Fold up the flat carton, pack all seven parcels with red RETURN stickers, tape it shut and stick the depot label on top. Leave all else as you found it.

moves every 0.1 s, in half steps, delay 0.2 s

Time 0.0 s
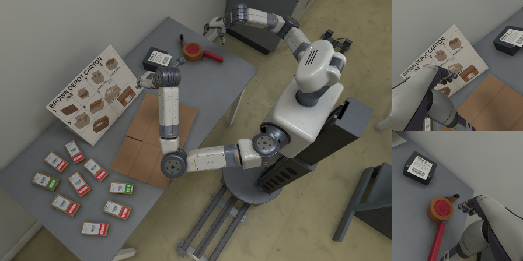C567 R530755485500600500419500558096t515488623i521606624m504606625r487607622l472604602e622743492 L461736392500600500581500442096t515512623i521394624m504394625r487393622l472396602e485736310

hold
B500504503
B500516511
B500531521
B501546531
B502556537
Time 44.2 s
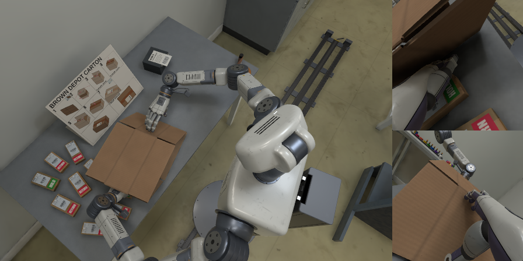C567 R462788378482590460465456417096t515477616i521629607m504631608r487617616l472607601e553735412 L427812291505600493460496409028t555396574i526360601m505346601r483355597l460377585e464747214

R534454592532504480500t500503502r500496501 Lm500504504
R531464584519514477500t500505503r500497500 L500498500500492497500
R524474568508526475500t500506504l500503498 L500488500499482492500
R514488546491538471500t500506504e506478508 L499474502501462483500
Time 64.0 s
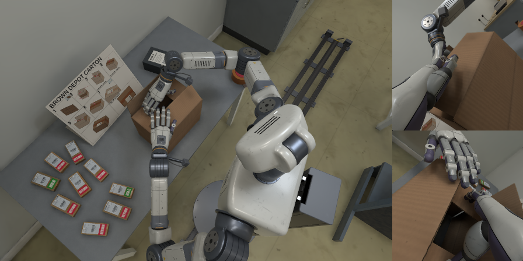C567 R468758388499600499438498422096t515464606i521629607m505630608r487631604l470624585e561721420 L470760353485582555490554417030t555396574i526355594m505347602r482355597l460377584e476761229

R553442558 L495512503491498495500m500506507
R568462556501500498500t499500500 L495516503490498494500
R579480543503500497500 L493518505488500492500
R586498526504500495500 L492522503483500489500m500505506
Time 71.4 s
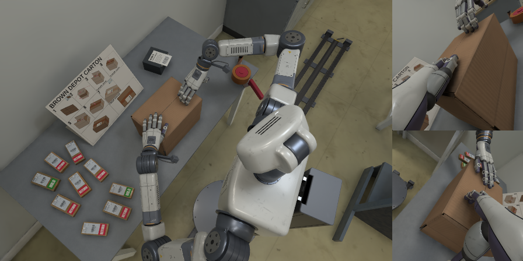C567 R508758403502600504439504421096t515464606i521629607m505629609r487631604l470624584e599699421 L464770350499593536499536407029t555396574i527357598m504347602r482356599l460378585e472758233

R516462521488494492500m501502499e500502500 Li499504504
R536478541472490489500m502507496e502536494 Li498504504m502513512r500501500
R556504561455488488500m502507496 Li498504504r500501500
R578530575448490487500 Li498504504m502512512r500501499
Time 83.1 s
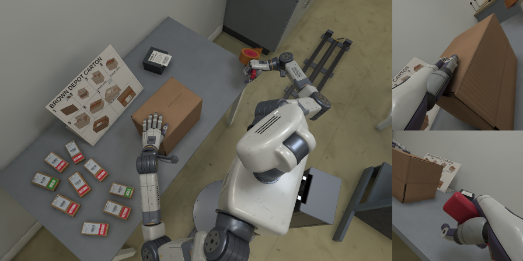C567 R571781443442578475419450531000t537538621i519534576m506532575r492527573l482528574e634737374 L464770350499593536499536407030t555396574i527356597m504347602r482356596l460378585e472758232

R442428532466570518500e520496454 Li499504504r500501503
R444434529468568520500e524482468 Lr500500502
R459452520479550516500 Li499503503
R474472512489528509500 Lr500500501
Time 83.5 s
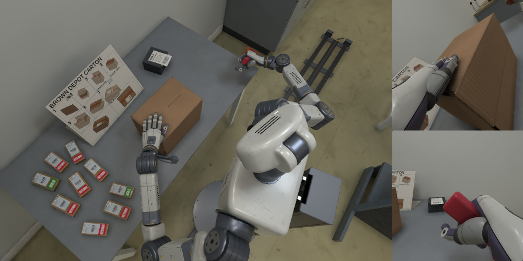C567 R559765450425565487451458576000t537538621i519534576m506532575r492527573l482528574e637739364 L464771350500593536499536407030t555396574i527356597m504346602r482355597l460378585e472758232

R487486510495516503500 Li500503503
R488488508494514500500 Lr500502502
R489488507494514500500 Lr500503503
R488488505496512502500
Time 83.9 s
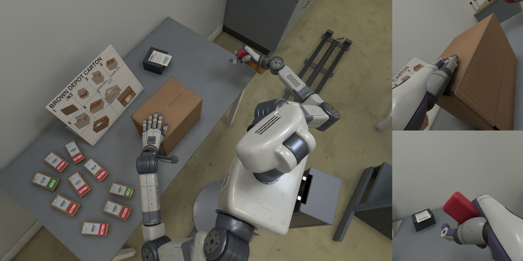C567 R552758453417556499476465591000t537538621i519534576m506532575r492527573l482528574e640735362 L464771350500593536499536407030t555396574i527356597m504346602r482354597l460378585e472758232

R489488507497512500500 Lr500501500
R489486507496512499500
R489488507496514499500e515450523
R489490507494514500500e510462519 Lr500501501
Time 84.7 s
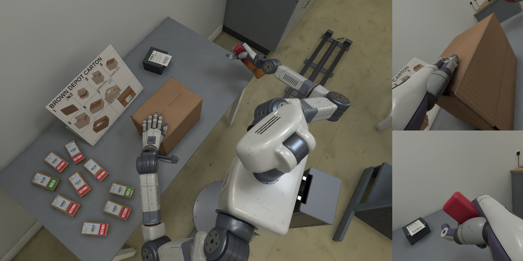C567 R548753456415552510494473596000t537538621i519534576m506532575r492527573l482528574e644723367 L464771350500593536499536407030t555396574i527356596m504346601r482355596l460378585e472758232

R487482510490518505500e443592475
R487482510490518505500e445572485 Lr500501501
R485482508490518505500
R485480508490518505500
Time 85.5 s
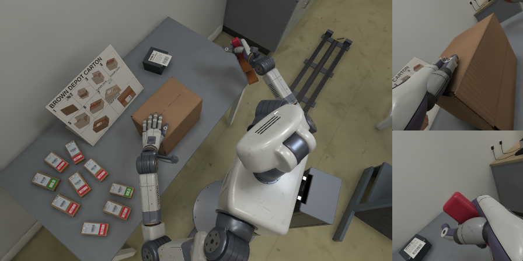C567 R542744459413543524521487597000t537538621i519534576m506532575r492527573l482528574e622757359 L464771350499593536499536407030t555396574i527356596m504346602r482355597l460378585e472758232

R443426520468564538500
R445428519469564537500e308508571
R447434513471564533500e322484567 Lm501516514r500501502
R449436507477562530500e339468560
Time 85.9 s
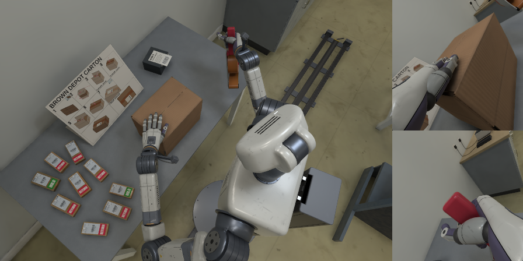C567 R533730465419529551557517581000t537538621i519534576m505532575r492527573l482528574e585771367 L464771350500593536499536407030t555396574i527356597m504346602r483355597l460378585e472758232

R456448499482554524500e366462546 Lr500502502
R466458497487544515500e401462533 Li499504504m501516515r500504503
R479472497492530509500e435472521 Lr500503503
R490486499495516503500e470484511 Li499503503r500501501
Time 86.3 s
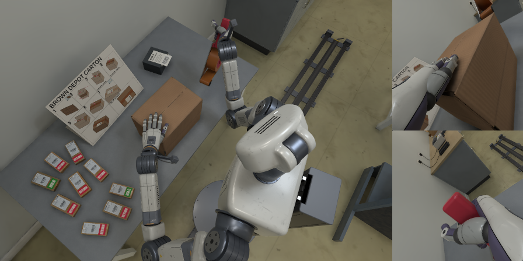C567 R525718467440522577577542548000t537538621i519534576m505532575r492527573l482528574e554767377 L464771350500593536499536407030t555396574i527356597m505347602r483355597l460378585e472758232

Re490494505 Lm501515514r500501501
R499500502497500500500 Li500503502r500501501
hold
R497504500496498502500
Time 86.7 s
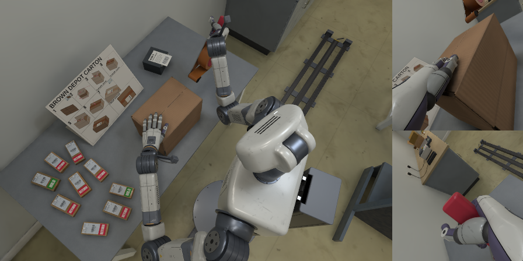C567 R523714467450522584581547536000t537538621i519534576m505532575r492527573l482528574e546763380 L464770350500593536499536407030t555396574i527357597m505347602r482355597l460378585e472758232

R493524496495498503500 Li500502502
R491546492496498505500 Li500501502
R491560489498500506500e524530457
R492558488498500506500e540528466
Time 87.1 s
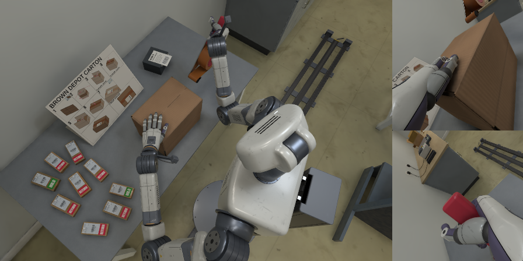C567 R522716467449522583580548536000t537538621i519534576m505532575r492527573l482528574e546764379 L464771350500593536499536407030t555396574i527357596m505347602r482355597l460378585e472758232

R487546484e544522479 Li499504505m500516515
R483534480e528516482
R478522479e513512485 Li499505506
R478514479e511508493
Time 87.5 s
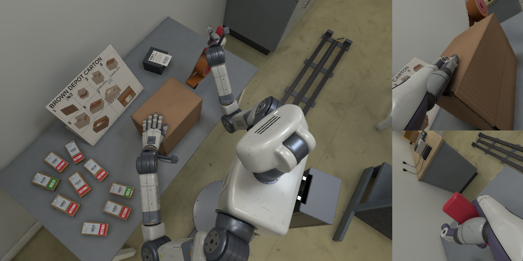C567 R521727464448520583578551536000t537538621i519534576m505532575r492527573l482528574e553769371 L464771350500593536499536407030t555396574i527355595m504346602r482355597l460378585e472758232

R480506480e513504503
R484502481e512502508 Lr500502502
R488500487496498502500e505500504
R491500492t502503499e499500502
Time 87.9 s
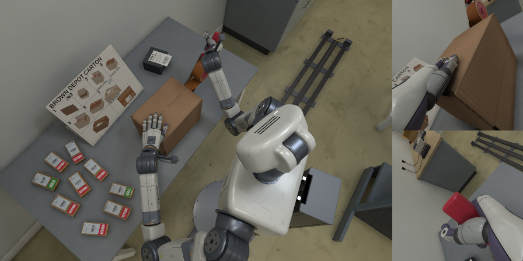C567 R517730460448520583578551536000t537538621i519534576m505532575r492527573l482528574e556771369 L464771350500593536499536407030t555396574i526357597m504347602r482355597l460378585e472758232

R493500496t503504499 Li500503504m501515514r501501502
Rt505504498
Li501502503
Li500503503m501515514r500501501
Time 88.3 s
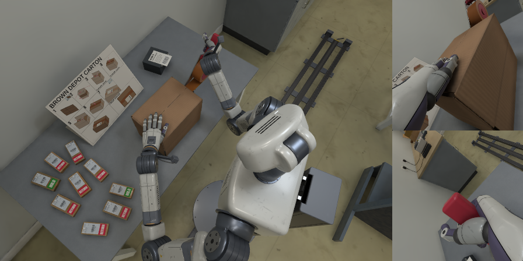C567 R516730458447519583578550538000t537538621i519534576m505532575r492528573l482529575e558771370 L464770350500593536499536407030t555396574i526357597m504347602r482355598l460378585e472758232

R496500499493502502500t501503499 Li500503503r500502502
Lr500501501
Li501502502
R496498499 Li501502501
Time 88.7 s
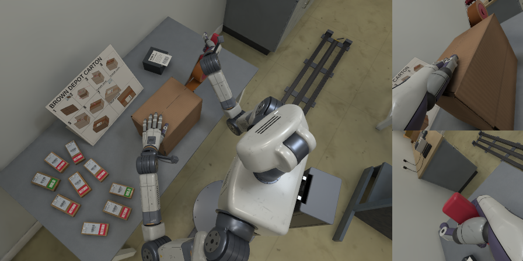C567 R516730458448519583578550538000t540538621i519534576m505532575r492528573l482529575e558771370 L464770350500593536499536407029t555396574i526357598m504347603r482355598l460378585e472758232

R497492497 Li501502501
R497484497 Li501502501m502514513
R497474497 Li500502500
R496468499496500502500 Li500501499m501514512r501500500
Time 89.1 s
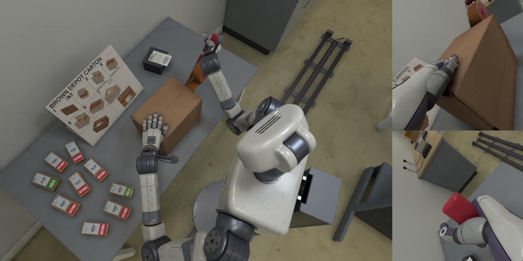C567 R516729458448520583578550537000t540538621i519534576m505532575r492528573l482529575e557771370 L464770350500593536499536407029t555396574i527358598m504347603r482355598l460378585e472758232

R494464498 Li500500498
R494464498496502502500 Li500502500m501514513
R494458495497502500500e475486529 Li500502501r500501501
R488450487501502496500e478484532
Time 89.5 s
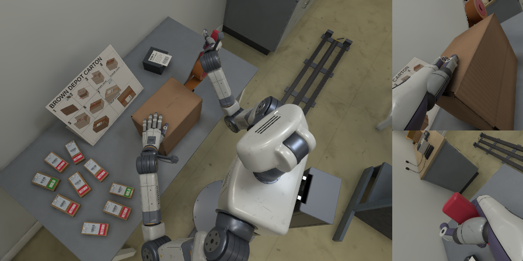C567 R515724458448519583578549538000t540538621i519534576m505532575r492528573l482529575e555769373 L464771350500593536499536407030t555396574i527356594m505347602r483355597l460378585e472758232

R477436475511500491500e480482533 Li500503503
R464428459520500483500 Li500503504
R451428443528500477500 Li500503505r500502501
R448440437531502473500e471498494 Li500504505
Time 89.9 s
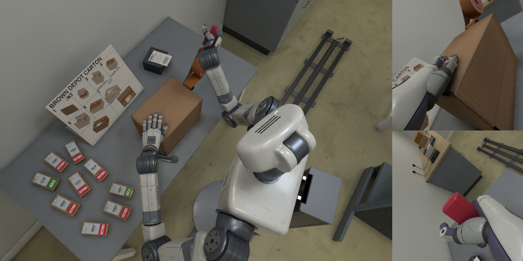C567 R514714455449517584580544540000t540538621i519534576m505532575r492528573l482529575e552766379 L464771350499593536499536407031t555396574i527355592m505346601r483355597l460378585e472758232

R451462443528500477500e478508479 Li500504506r500502502
R460482455521500481500t498503500 Lr500500501
R470494467516500487500t497503500 Li500504506
R475502476509500492500t496502500 Lm501515515r500502503
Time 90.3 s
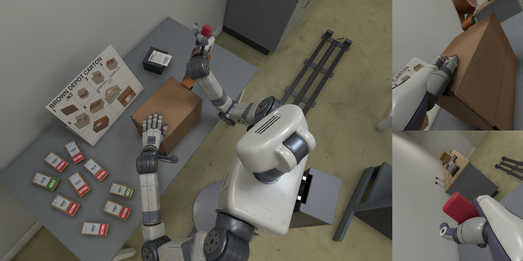C567 R504702444451507587586521547000t540538620i519534576m505532575r492527573l482528575e547764379 L464771350500593536499536407031t555396574i527355593m505346601r483355596l460378585e472758232

R477506481505500494500 Li500505506
R471508478505500494500 Li500506507m501515514
R468506473508500494500t500503500 Lm501514513
R463506463508500494500
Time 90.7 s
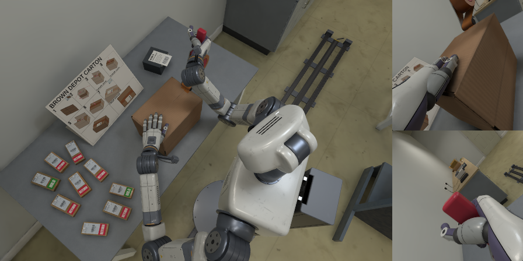C567 R501699438451504587587511548000t537539621i519534576m506532575r492527573l482528575e546765378 L464771349499593536499536407030t555396574i527356596m504346602r482355597l460378585e472758232

R460500458510502495500 Lm500515513r500501501
R455498451510502495500t501502499l502500497e483502489 Li499504504
R452500448510500495500
R458500457510500495500 Lr499502501
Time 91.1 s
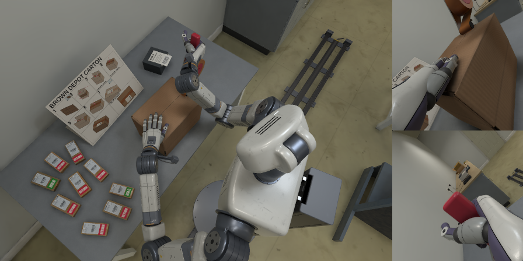C567 R495699431451502587587505549000t538540621i519534576m506532575r492527573l482528574e542765375 L464770350499593536499536407029t555396574i527357597m505347602r483355598l460378585e472758232

R474504478t500501500 Lm500515514
Rt499500501
Rt498500501 Li500503504r500503503
Lm501514514r500502502
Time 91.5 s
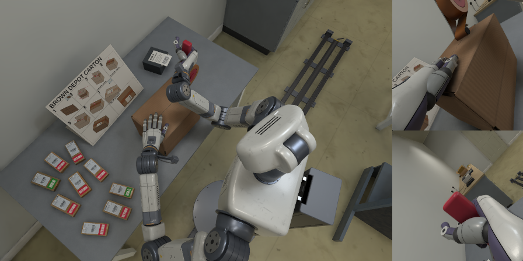C567 R488697422451500587587501549000t539540620i519534576m506532575r492527573l482528574e538764372 L464770350500593536499536407029t555396574i527357597m504347602r482356597l460378585e472758232

R496504505
R496486507500498500500 Li500503503r500502502
R494466508497494500500 Li500502503m501514513
R482450503498484499500
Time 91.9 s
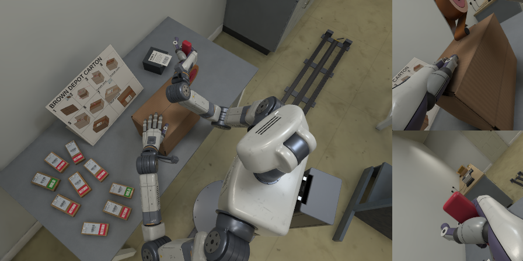C567 R487697422451500587587501549000t538539621i519534576m506532575r492527573l482528574e538764372 L464770350500593536499536407030t555396574i527357597m504347602r482356597l460378585e472758232

R463448494499472492500t501502499 Lm501513513r500501502
R436460480503458481500t502502499e482482518 L500518497i499505505m500514513
R412474464504444474500e489488519 L500514497i499506505r500502503
R398492447503434469500t501501500e494492513 L498502499i500505505m501513512r500501502
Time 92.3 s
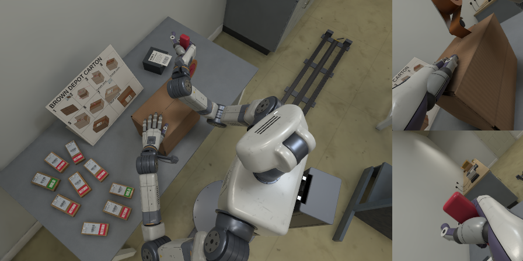C567 R484690422443502582582501557000t538538621i519534576m505532575r492527573l482528574e532760374 L464771350500593536499536407030t555396574i527356597m504346602r482356597l460378585e472758232

R395504435502432467500t500501500e492494509 L500490497i500502502m501513512
R400510423500430466500t499501500e489490507 L500476497
R405516414497430463500e481486507 L500468497i500500499r500499499
R413520408496430462500e477478512 L503468497i500498498m500510508
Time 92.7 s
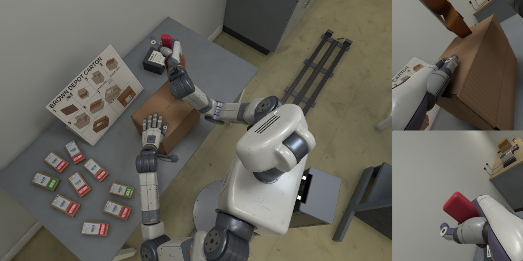C567 R464687412416513553551486585000t539538621i519534576m505532575r492527573l482528574e530758376 L464769350500594534499534406027t555396574i527359600m504349605r482356599l460378585e471757233

R417524400493430462500e473470522 L511474499i500497497m500503502
R426528395490430460500e468462522 L531484500498496499500m500494495r500499498
R433528390488430458500e460460516 L555494500498492499500m500489491
R440528388488430458500e459452520 L572502499500490500500m500489490r501500500
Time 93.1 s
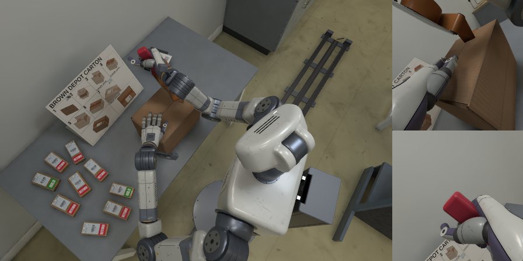C567 R446692392407535510504482598000t539538621i519534576m505532575r492527573l482528574e526754378 L464763349500595531499531405022t555396574i527357598m505361615r482355598l460378585e468755235

R445528385487430460500e457450516 L575502498500488500500m499493492
R452528380484428460500e459446520 L575504498500488500500r500501501
R458526377483426459500e459440520 L569504499500490500500
R462526375481424460500e459440515 L551510499500494500500m500499499
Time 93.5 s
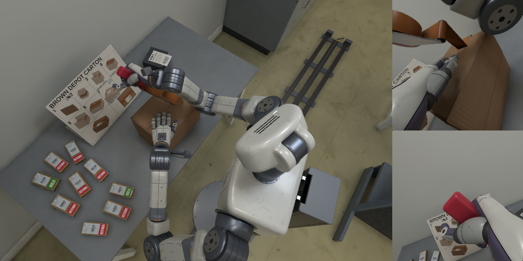C567 R434699369425556465455495589000t539538621i519534576m505532575r492527573l482528574e519746382 L477763349499595531506531405029t555396574i527357597m505348604r483355597l460378585e474760237

R467524375479424463500e460436513 L531514500
R473524374475424468500e461442506 L514522499500498500500
R477522376471426470500e460438500 L506526500
R483524375467428471500e459444489 L501530498
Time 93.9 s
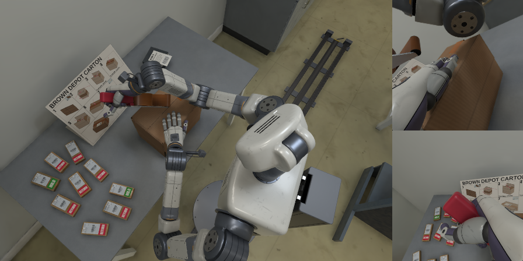C567 R427705342467562429419520555000t539538621i519534576m505532575r492527573l482528574e511735384 L487764349497595531511531405030t555396574i527357597m504347601r482355598l460378585e481765239

R485524376462430473500e452456461 L498526499
R488526385460436476500 L500520497
R490524394462444480500
R493524413466458484500e466496426
